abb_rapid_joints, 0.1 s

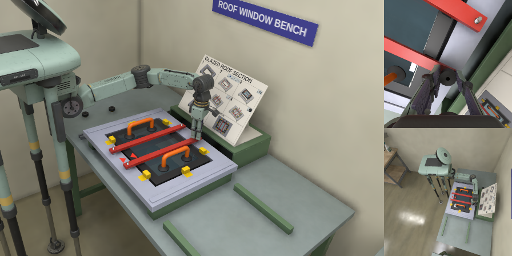R joints 11 100 79 77 -98 -103 161, 601 -450 133, 0 0 -100, 95 32 0, 33. Torso joints 603. Base. Camera -386 -1246 953, 65 55 -53, 68 -73 8
MoveAbsJ [10.8,100.3,78.8,77.4,-97.8,-103.1,161.2], vmax, fine, tool0;
g_MoveTo 33.3;
Set_torso [602.8];
Set_base [0.0,0.0,0.0];

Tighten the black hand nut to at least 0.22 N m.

MoveAbsJ [10.9,100.1,78.8,77.2,-97.5,-103.1,166.9], vmax, fine, tool0;
g_MoveTo 27.6;
